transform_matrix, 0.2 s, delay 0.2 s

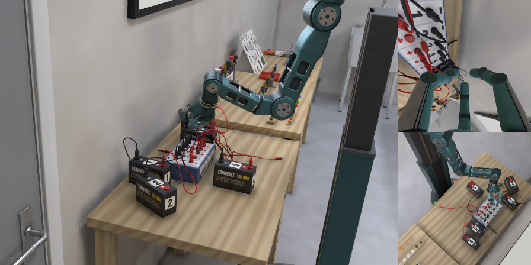R 512 32 233, 63 -54 -57, 49 -30 82, 25, tips 0 -21 153, 18 10 153, -18 10 153. Base. Camera 20 1632 888, 25 -89 -39, -95 -30 6
matrix: 0.608 0.487 0.627 0.512 0.791 -0.297 -0.535 0.032 -0.074 0.821 -0.566 0.233; gripper: 0.025; thumb: 0.000 -0.021 0.153; index: 0.018 0.010 0.153; middle: -0.018 0.010 0.153
base: 0.000 0.000 0.000

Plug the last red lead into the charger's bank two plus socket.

matrix: 0.882 0.213 0.422 0.513 0.444 -0.678 -0.586 0.031 0.161 0.704 -0.692 0.229
